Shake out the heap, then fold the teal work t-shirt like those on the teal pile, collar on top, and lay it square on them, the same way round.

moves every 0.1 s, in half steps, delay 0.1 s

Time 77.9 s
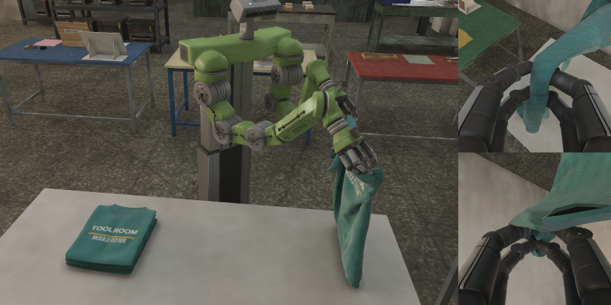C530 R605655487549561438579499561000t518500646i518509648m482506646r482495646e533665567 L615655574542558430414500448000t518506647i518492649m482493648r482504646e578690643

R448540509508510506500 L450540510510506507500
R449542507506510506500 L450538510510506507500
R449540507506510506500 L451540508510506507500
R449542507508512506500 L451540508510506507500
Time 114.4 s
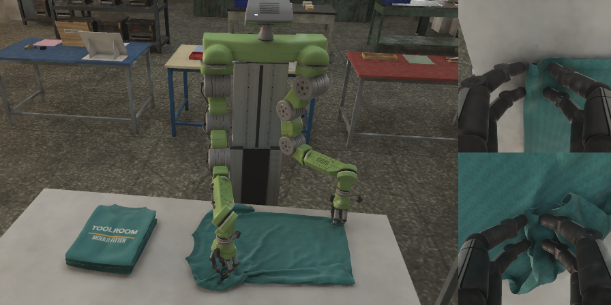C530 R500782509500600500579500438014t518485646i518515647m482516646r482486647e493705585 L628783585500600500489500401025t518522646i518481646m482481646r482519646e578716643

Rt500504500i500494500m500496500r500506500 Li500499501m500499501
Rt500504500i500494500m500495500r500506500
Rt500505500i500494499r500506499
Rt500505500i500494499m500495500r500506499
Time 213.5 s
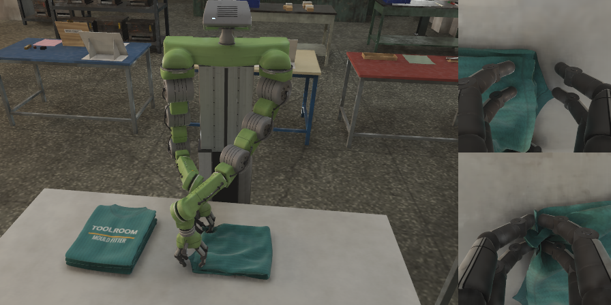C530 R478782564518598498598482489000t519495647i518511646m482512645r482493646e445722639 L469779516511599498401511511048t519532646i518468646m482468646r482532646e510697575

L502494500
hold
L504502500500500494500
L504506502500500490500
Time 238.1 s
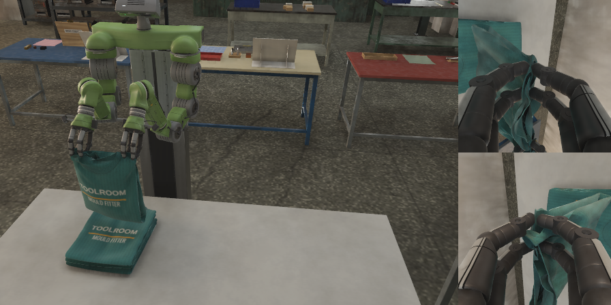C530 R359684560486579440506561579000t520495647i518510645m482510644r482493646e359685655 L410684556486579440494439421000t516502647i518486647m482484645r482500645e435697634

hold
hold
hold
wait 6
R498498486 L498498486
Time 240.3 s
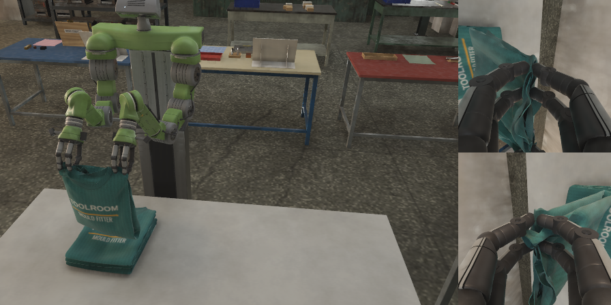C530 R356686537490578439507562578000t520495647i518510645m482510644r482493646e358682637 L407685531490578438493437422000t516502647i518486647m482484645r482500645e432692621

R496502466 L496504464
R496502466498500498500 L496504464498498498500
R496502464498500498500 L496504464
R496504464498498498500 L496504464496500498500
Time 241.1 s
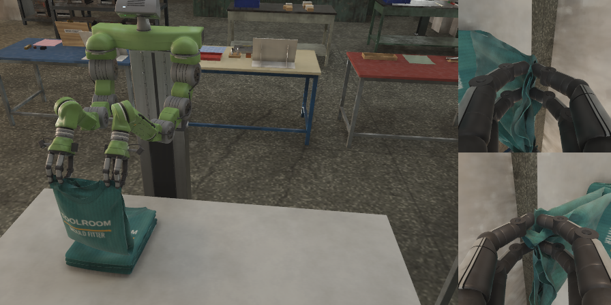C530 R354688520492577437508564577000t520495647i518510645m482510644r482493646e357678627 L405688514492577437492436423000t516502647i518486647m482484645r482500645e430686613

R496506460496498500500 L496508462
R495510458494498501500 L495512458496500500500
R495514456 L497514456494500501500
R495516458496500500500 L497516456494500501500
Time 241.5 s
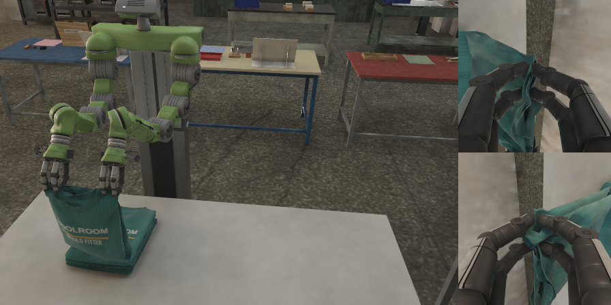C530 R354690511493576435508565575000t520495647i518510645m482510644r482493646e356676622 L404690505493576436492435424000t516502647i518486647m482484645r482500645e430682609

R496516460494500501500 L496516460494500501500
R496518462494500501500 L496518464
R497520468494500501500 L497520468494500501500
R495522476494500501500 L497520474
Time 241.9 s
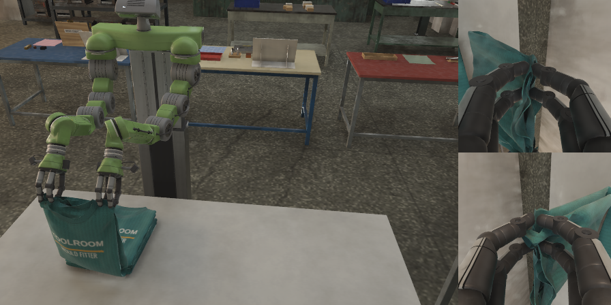C530 R353694501493574433508567574000t520495647i518510645m482510644r482493646e356673617 L403694496493574434492433426000t516502647i518486647m482484645r482500645e429678605

R498524484 L498524484494500501500
R499526494496500500500 L501526494
R500528502 L502532504
R501536510 L503534510
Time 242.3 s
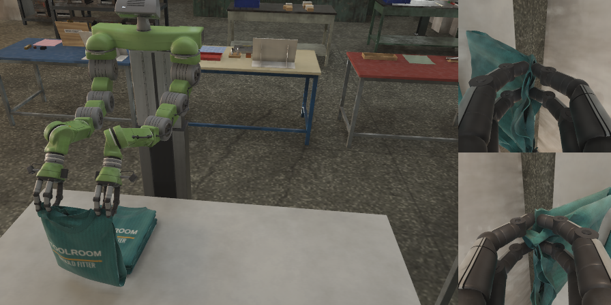C530 R352700496492573432508569572000t520495647i518510645m482510644r482493646e356673615 L402700491493572431492431428000t516502647i518486647m482484645r482500645e429678605

R502540516 L502538516
R502540520 L502538520
R502532522 L502532522
R505526526 L503526526
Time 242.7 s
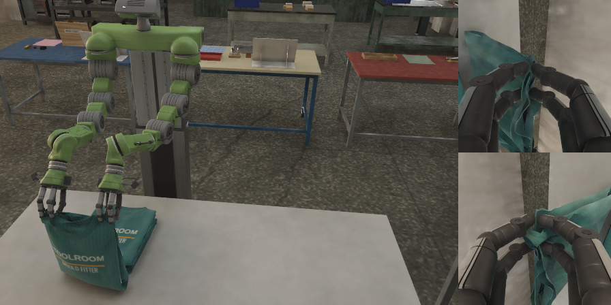C530 R352708499492572431508569572000t520495647i518510645m482510644r482493646e356680618 L403708493493572431493431428000t516502647i518486647m482484645r482500645e430684608

R505522530 L503522530
R504516536 L506516536
R505514542 L506514542
R505514546 L505514546
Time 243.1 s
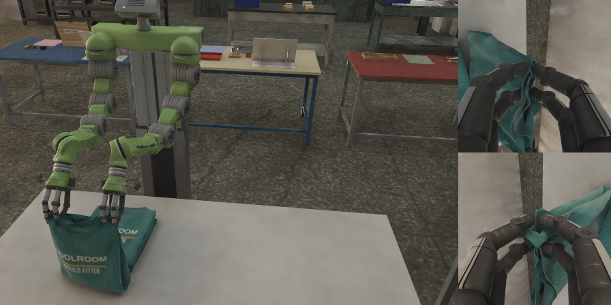C530 R353713504492572431508569572000t520495647i518510645m482510644r482493646e356686623 L403713499493572431492431428000t516502647i518486647m482484645r482500645e431691612

R505512546 L505514546
R505514546 L507512546
R505514544 L507514544
R506516542 L506516542
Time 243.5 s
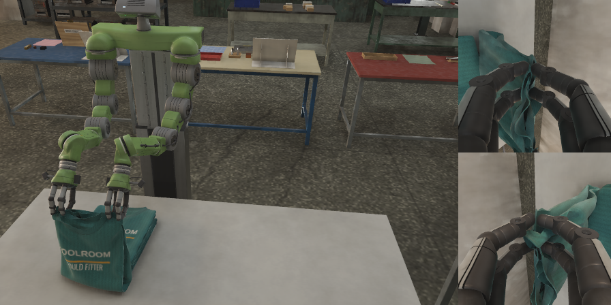C530 R354716513493572431508569572000t520495647i518510645m482510644r482493646e356693631 L404716508493572431492430429000t517502647i518486647m482484645r482500645e433699620

R506516540 L506518540
R506518540 L504518540
R506518540 L504518540
R504518540 L504518540
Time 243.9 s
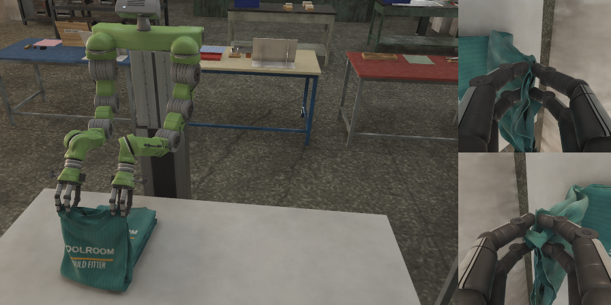C530 R355720522492572431508569572000t520495647i518510645m482510644r482493646e357699639 L405720516493572431493430429000t517502647i518486647m482484645r482500645e434705627

R504518538 L506518538
R504518538 L506518538
R504520538e500512534 L506518538
R504520538e500502518 L504520538e509522529
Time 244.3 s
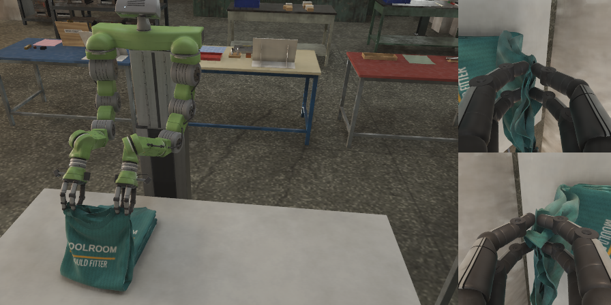C530 R356724529493572431508569572000t520495647i518510645m482510644r482493646e357704646 L406724524493572431493430429000t517502647i518486647m482484645r482500645e436710634

R506518538e500514534 L504520538e503514514
R506522540 L506522538e509522531
R504518538 L506518538e510518533
R504522536 L504522538
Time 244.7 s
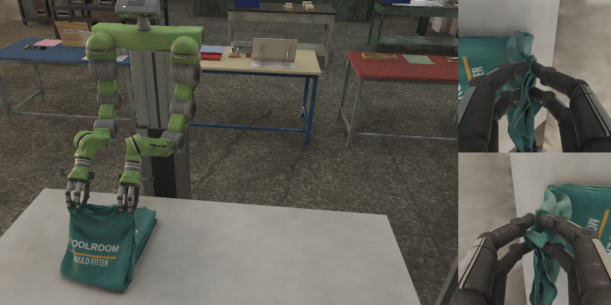C530 R357729537492572431508569572000t520495647i518510645m482510644r482493646e357707654 L407729532493572431493431428000t517502647i518486647m482484645r482500645e438715641

R506520536 L504520536
R506522536 L506522536
R506524536 L506524536
R504524536 L504524534
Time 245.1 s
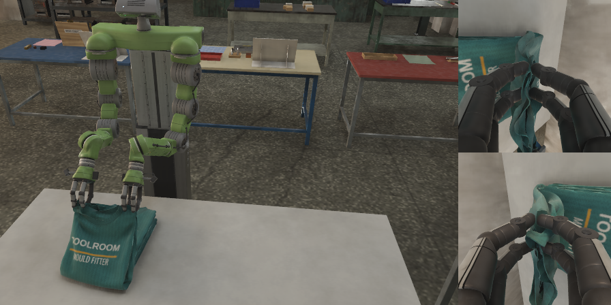C530 R358733544492572431508569572000t520495647i518510645m482510644r482493646e357710662 L408734539493572431493431428000t517502647i518486647m482484645r482500645e441719648

R504524536 L504524534
R504524534 L506524536
R506524534 L506526536
R506526534 L504526534
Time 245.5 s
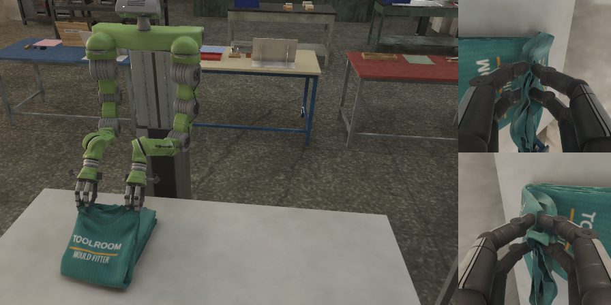C530 R359739551492572431508569572000t520495647i518510645m482510644r482493646e356713669 L409739546493572431493431428000t517502647i518486647m482484645r482500645e443721655

R506528534 L504526534
R504526534 L506526534
R504526534 L506526534
R504526534 L503526532
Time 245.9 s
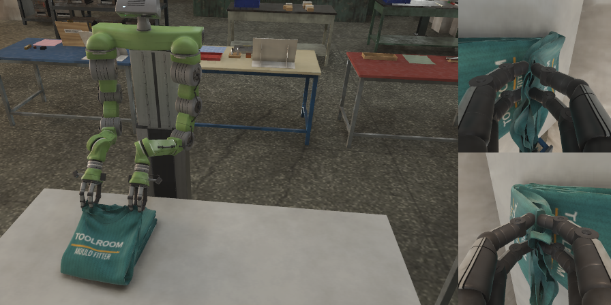C530 R360745558492572431508569572000t520495647i518510645m482510644r482493646e356715677 L410745553493572431493431428000t517502647i518486647m482484645r482500645e446723662

R504526534 L503526532
R503526532498500500500 L505526532498500500500
R505528532 L506528534
R506528534 L506528534
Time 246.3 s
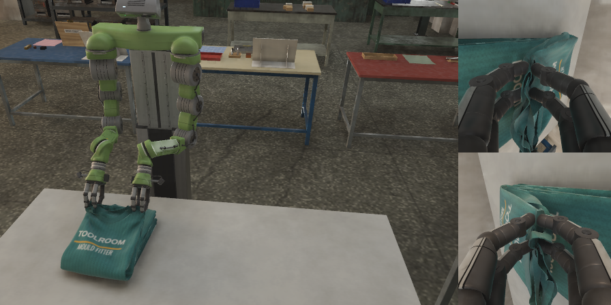C530 R360751565492572431508570571000t520495647i518510645m482510644r482493646e355717684 L411751559493572431493430429000t517502647i518486647m482484645r482500645e449725669

R504528534498500500500 L503528532498500500500
R503528532 L503528532
R503526530 L505526530498500500500
R502516520 L504516520
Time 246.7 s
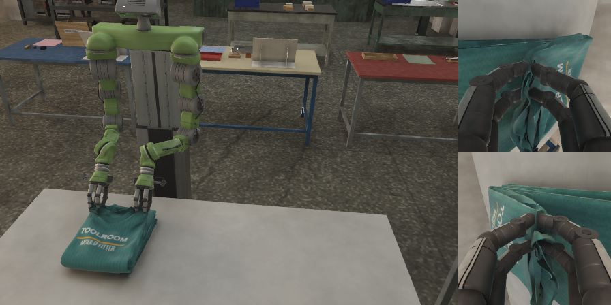C530 R361757571492571430508570571000t520495647i518510645m482510644r482493646e354718691 L412757566493571430492430429000t517502647i518486647m482484645r482500645e452726676

hold
L500500502
hold
hold
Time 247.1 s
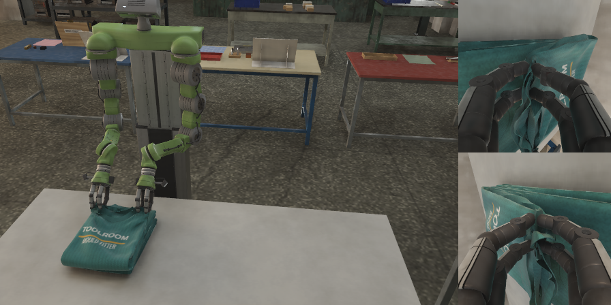C530 R362759573492571430508570571000t520495647i518510645m482510644r482493646e353718693 L412759568492571430492429430000t517502647i518486647m482484645r482500645e454726678

hold
R500498504
R500498504
hold
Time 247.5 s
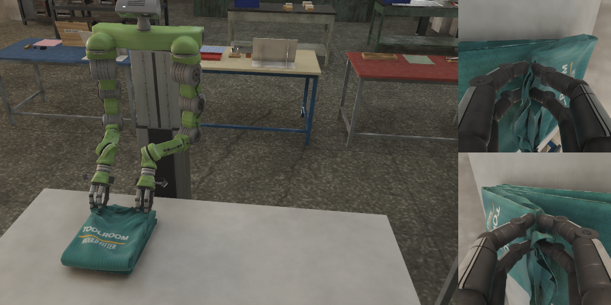C530 R361759573492571430508570571000t520495647i518510645m482510644r482493646e353718693 L412759568492571430492429430000t517502647i518486647m482484645r482500645e454726679

hold
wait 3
L500500504
R500502504496498500500 L501502506498500500500
R501506506 L503506508496500500500
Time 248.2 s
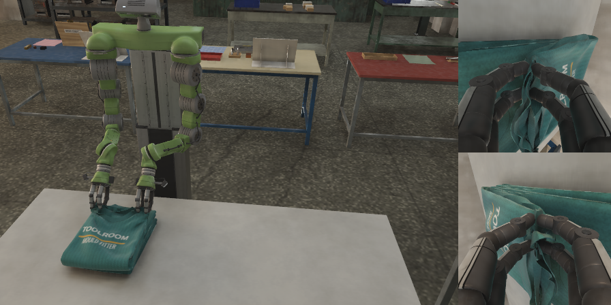C530 R362759573492571430508571570000t520495647i518510645m482510644r482493646e353718693 L412759568492571430492429430000t517502647i518486647m482484645r482500645e454726679

R501508508496500500500 L503506510494500501500
R501506508494500501500 L503508512
R501506508494500501500 L503508512494500503500
R501508508494500501500 L503508510
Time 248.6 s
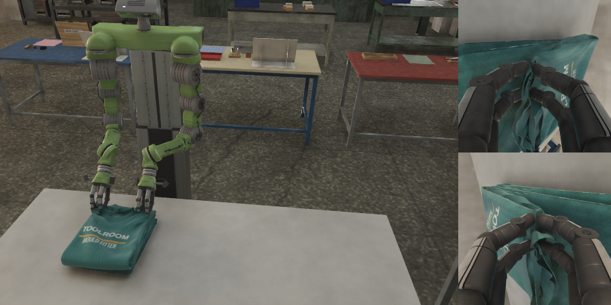C530 R362761574492568427507573568000t520495647i518510645m482510644r482493646e353718696 L412761570492568427493427432000t517502647i518486647m482484645r482500645e455726681

R501510506 L503508510496500500500
R501508506496500500500 L503508510494500501500
R501506506494500501500 L503508510494500501500
R501508508494500501500 L503506510494500501500
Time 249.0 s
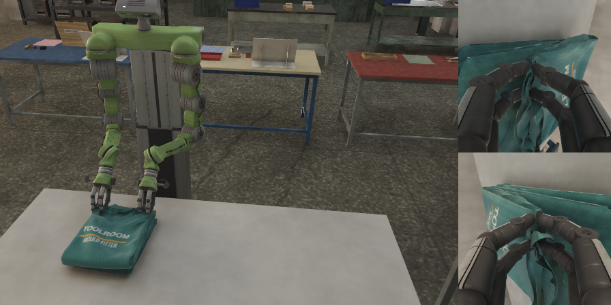C530 R362763575492566425507575565000t520495647i518510645m482510644r482493646e352718698 L413763571491566425493424435000t517502647i518486647m482484645r482500645e457726684

hold
L501500506
hold
hold
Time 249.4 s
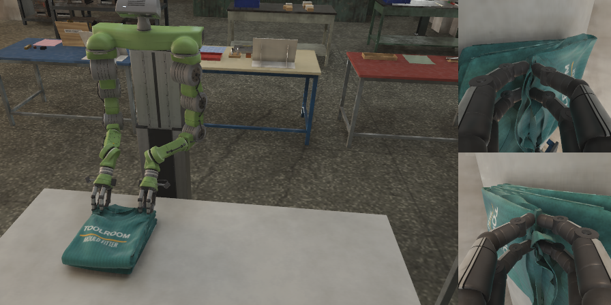C530 R362763576492564424507577564000t520495647i518510645m482510644r482493646e352719699 L413764572491564424493423436000t517502647i518486647m482484645r482500645e458726686

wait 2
Rt499531477i500459471m500463474r500540468 Lt502470477i500546467m500540475r500464469
Rt499513490i500478488m500481489r500520486 Lt502489490i500527485m500523489r500485488
Rt499489499i500505500m500505501r500492499 Lt502514499i500499498m500499500r500514500
Rt499481500i500516502m500515503r500482501 Lt502522500i500488500m500490502r500524502
Rt499481500i500519502m500518503r500481501 Lt501522501i500483501m500487503r500525502
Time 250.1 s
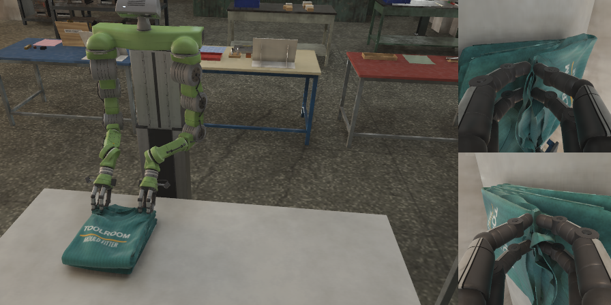C530 R362763576492564424507577564002t519491646i518509644m482510644r482491645e352719699 L413764572491564424493423436002t517507645i518489645m482486644r482504644e458726686

Ri500514502m500514502r500485501 Lt500512501i500487502r500517502
Rt500497500i500505500m500505500r500495500 Lt500503500i500495500m500496500r500506500
Rm500499500 Lt500499500r500499500
Rt500502501i500499500m500498500r500502500 Lm500501500r500498500
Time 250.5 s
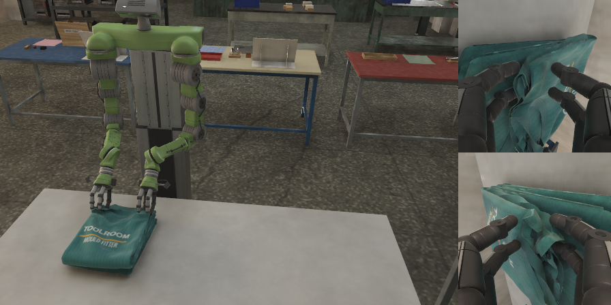C530 R362763576492564424507577564038t518473646i518526646m482527647r482473646e352719699 L413764572491564424493423436037t518527646i518474646m482474647r482527647e458726686

Rm500499500 Lt500499500r500499500
Rt500501500
Li500500501
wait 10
L500500500
hold
hold
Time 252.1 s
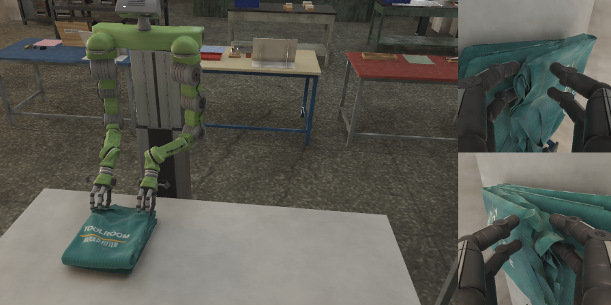C530 R362763576492564424507577564035t519475647i518526646m482526647r482474646e352719699 L413764572491564424493423436036t518526646i518474647m482474647r482526647e458726686

L500500502
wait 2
R500500516 L503500514
R497500528 L507500527
R496500535 L508500533
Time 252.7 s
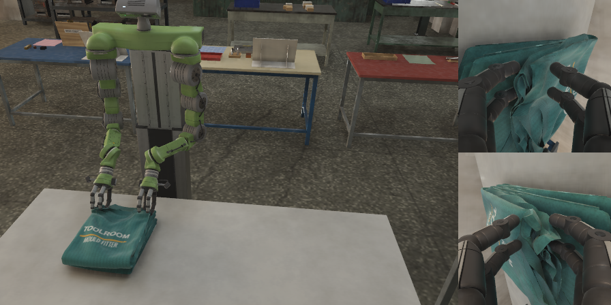C530 R362764578492564424507576564035t519475647i518526646m482526647r482474646e352719700 L413764573491564424493423436035t518526646i518475647m482475647r482526647e459726686

R498500534 L508498535
R498498534 L508498533
R497500532 L509500531502500500500
R497500532502500502500 L509500529
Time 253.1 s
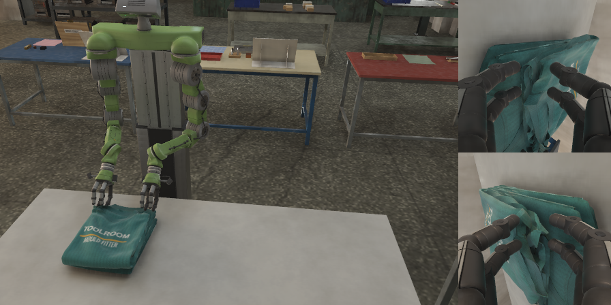C530 R361763585492564424507577564035t519475647i518526646m482526647r482474646e350717707 L415764581491564424493423436035t518526646i518475647m482475647r482526647e463724692

R498498534 L509500531502500500500
R496498535502500500500 L509500531502500500500
R496500535 L507498531502500500500
R497498532502500500500 L509496529
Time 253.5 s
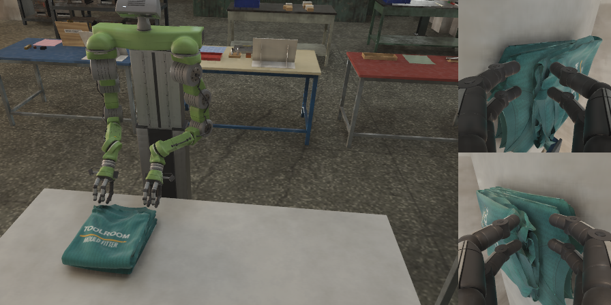C530 R360763592492565425507576565035t519475647i518526646m482526647r482474646e349715713 L417764587491566425493424435035t518526646i518475647m482475647r482526647e467723696

R499496530504500500500 L509496527504500500500
R499496528508500499500 L507496525508500499500
R499496526510500499500 L507494523510500499500
R499488524512500499500 L506490521514500498500
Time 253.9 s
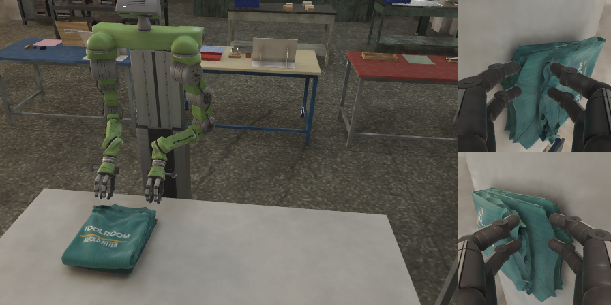C530 R360763598492568428507573568035t519475647i518526646m482526647r482474646e347713718 L419763593492568427493427432035t518526646i518474647m482475647r482526647e470721699

R499482524516500498500 L506482519516500498500
R498476522518500498500 L506476517516500498500
R500472520518500498500 L504472518518500498500
R500470518518500498500e505496491 L504470516518500498500
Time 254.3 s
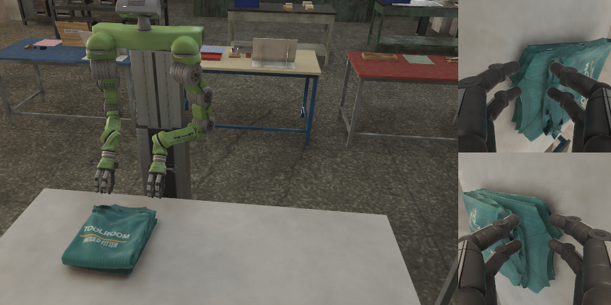C530 R360759603493576435508565576035t519475647i518526646m482526647r482474646e347711719 L420759597493576435492435424035t518526646i518474647m482475647r482526647e470721700

R500470518516500498500e505502489 L503470512516500498500
R499480510510500499500e503504492 L503480508510500499500e489504487
Re501502494 Le495508492
R500500500
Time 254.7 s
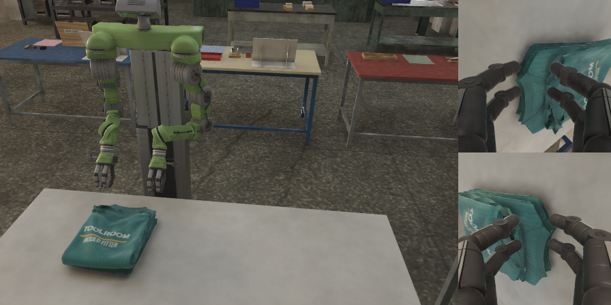C530 R360754607494582442509558581035t519475647i518526646m482526647r482474646e348710718 L421755600493582443491442419035t518526646i518474647m482475647r482526647e467720698

L500500500
hold
hold
R500500500
R500502498
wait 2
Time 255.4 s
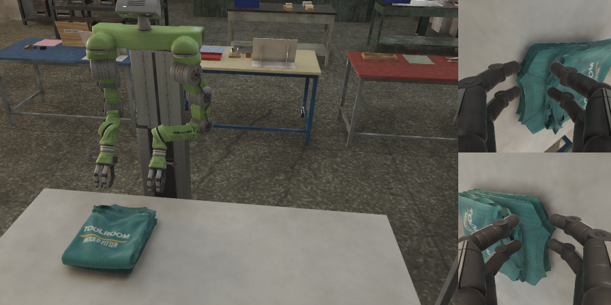C530 R360755606494582443509558581035t519475647i518526646m482526647r482474646e348711717 L421755600493582443491442419035t518526646i518474647m482475647r482526647e467721697

hold
R500492480508500499500t500497500i500502500m500502500r500498500 L494498481504504498500t500499500i500502499m500502499r500499500
R501486458516500498500 L490496461508510497500t500494499i500510498m500510498r500491498
R500488446518500498500t500498500i500502500m500502500r500498500 L487496451508512499500t500498500i500502500m500502500r500498500
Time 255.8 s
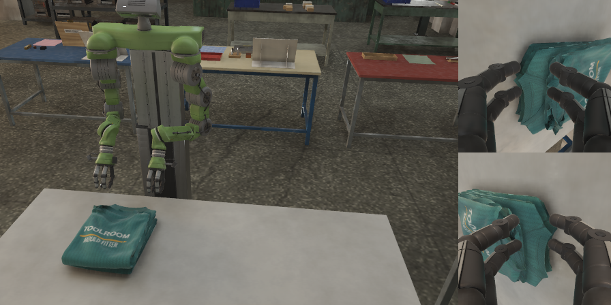C530 R360754604494584445509555583037t519473647i518526646m482526647r482474646e349711715 L420754597493583444489444418034t518525646i518476646m482476646r482525646e465722696

R502492445518500498500 L487498451508512499500t500496499i500506499m500506499r500494499
R500494448520500498500 L487498453508512499500t500501501i500497501m500497501r500502501
R503494451520500498500 L488498459508514499500
R501496454518500498500 L488498463508512499500
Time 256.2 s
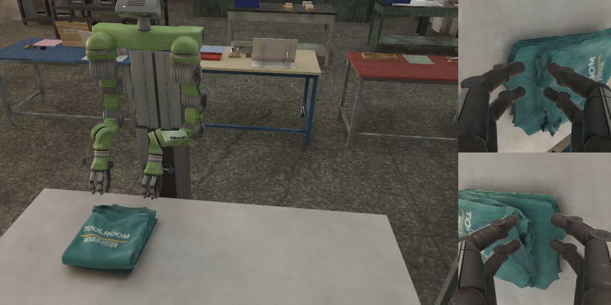C530 R360753592496591458509542590040t518472647i518528647m482528647r482472646e353713696 L417755587489586450481449416027t518522646i518479646m482480646r482521646e457724686

R503500453518500498500 L486502463508512497500
R501506454518500500500 L486510463508512497500
R501510454518500498500 L486518465506510497500
R501516454516500498500 L488526467506510497500
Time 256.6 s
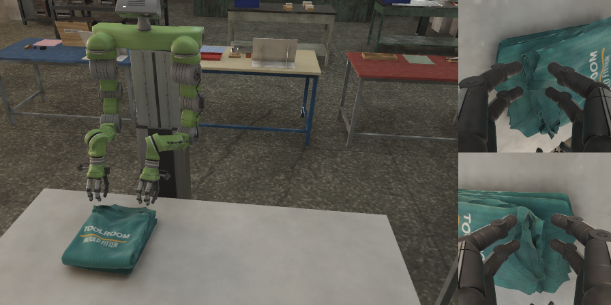C530 R360754583497595470510530595040t518472647i518528647m482528647r482472646e355712678 L414756579486589457473454415030t518523647i518477647m482477647r482522647e452724675

R501518458516500498500 L489528471506510499500
R501510476 L494518485504506500500
L498504496
hold
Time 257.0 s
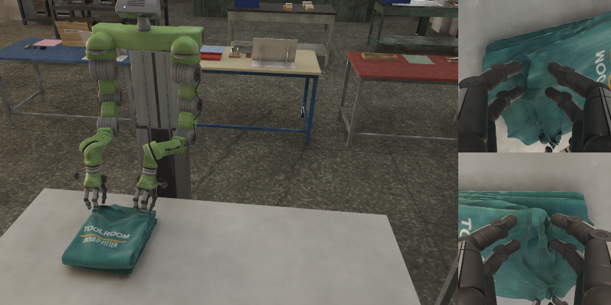C530 R360757575498598480510520597040t518472647i518528647m482528647r482472646e356709664 L412761574485591461468458415030t518523647i518477647m482477647r482522647e449724668

hold
hold
hold
hold
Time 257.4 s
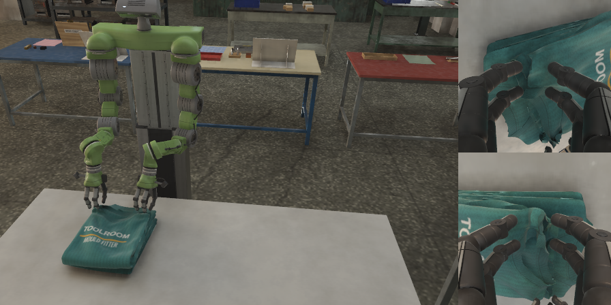C530 R360757576498598479510521597040t518472647i518528647m482528647r482472646e356709665 L412761574485591461468458415030t518523647i518477647m482477647r482522647e449724668

L500500500
hold
hold
R500504502 L498504500
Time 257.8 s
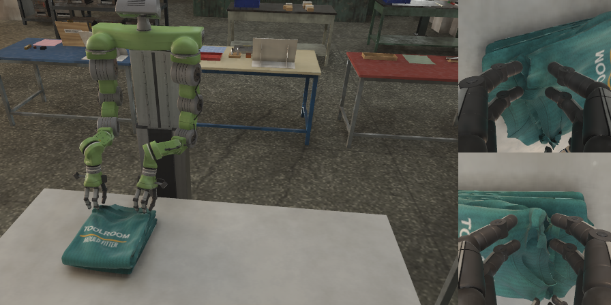C530 R360757575498598479510521597040t518472647i518528647m482528647r482472646e356709665 L412761574485591461468458415030t518523647i518477647m482477647r482522647e449724668

R498510500 L496508496
R498514498 L495512494
R498514498 L495512494
R498512500 L495512494
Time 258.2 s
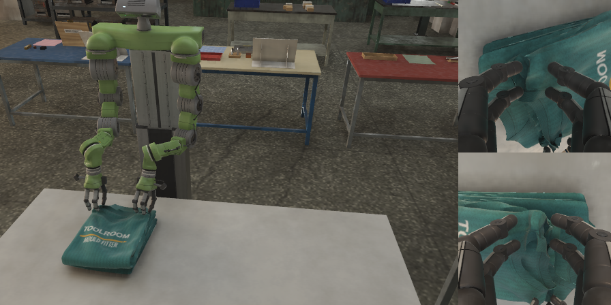C530 R360759575498598479510521597040t518472647i518528647m482528647r482472646e356710664 L411763573485591461468458415030t518523647i518477647m482477647r482522647e449724667

R498510500 L496508496
R500506500 L498504498
R500502502
hold
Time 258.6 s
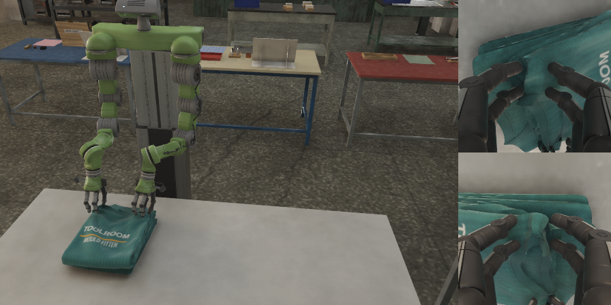C530 R360761575498598479510521597040t518472647i518528647m482528647r482472646e356710664 L410765572485591461468458415030t518523647i518477647m482477647r482522647e448724666

hold
hold
hold
R500498504 L500498504
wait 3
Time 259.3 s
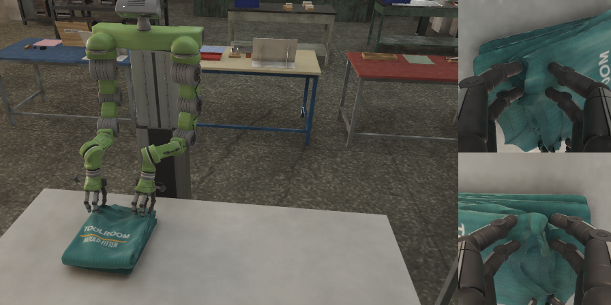C530 R360761575498598479510521597040t518472647i518528647m482528647r482472646e356710665 L410765572485591461468458415030t518523647i518477647m482477647r482522647e448724666

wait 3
R502500502t500504500i500496500m500496500r500504500 Lt500495500i500504500m500504500r500496500
Rt500505500i500495500m500495500r500505500 L500500502t500494500i500505500m500505500r500495500
R502500502t500505500i500495500m500495500 Lt500494500i500505500m500505500r500495500
R502502502t500505500i500495500m500495500r500505500 Lt500494500i500505500m500505500r500495500
